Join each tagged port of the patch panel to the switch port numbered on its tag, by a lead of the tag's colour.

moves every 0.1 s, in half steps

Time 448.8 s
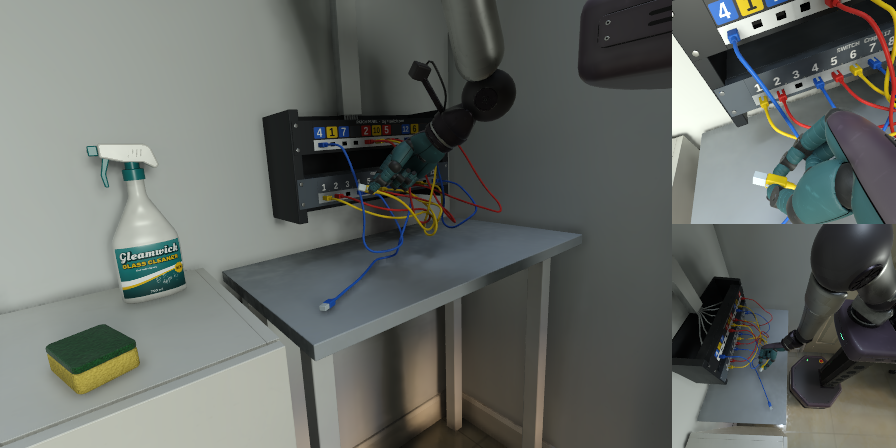C512 R519515415425565487492510599000t515536624i516556625m507545562r490543556l478542551e539398383

R512430513510568522500t503523490i504479490
R512430513511568521500t504526489i503476488e504456429
R511432515513570519500t506529487i503473485
R507432517514572518500t507530486i504472485
R501434523514572515500
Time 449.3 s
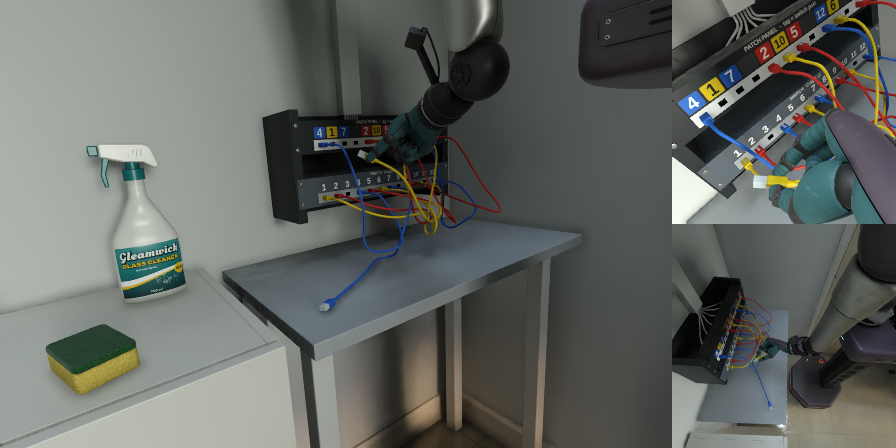C512 R520501420421554529537504593000t513537624i517555625m507545562r490543556l478542551e541389370

R496436529511572509500t508530486i505473485
R491438537500568503500
R486444543484560497500
R484456545463538497500
R487472542445516502500t508523490i504479490r500501499
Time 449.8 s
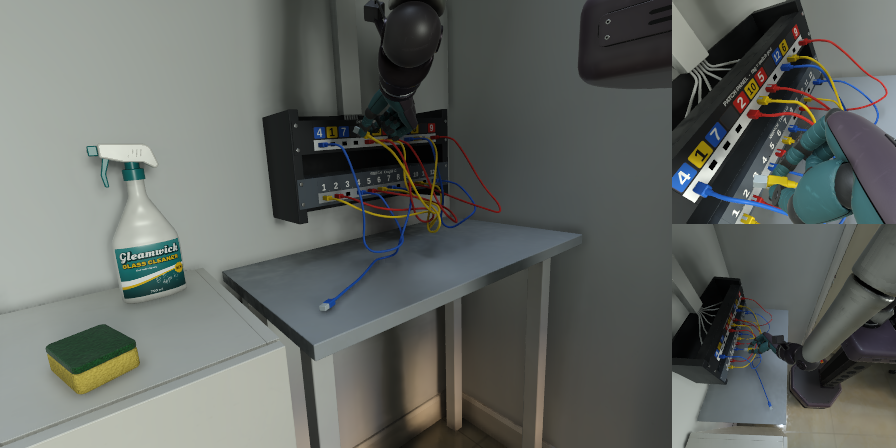C512 R518489429441556558574509567000t513536624i517555625m507545562r490543556l478542551e549378366

R491484537435498510500t508520492i503483492
R494492532432488517500t507515495i502488495l500500499
R494498524434484524500t506519493i503484493
R497502521435486528500t505522491i503481491
R498504517442488529500t505525489i504478489
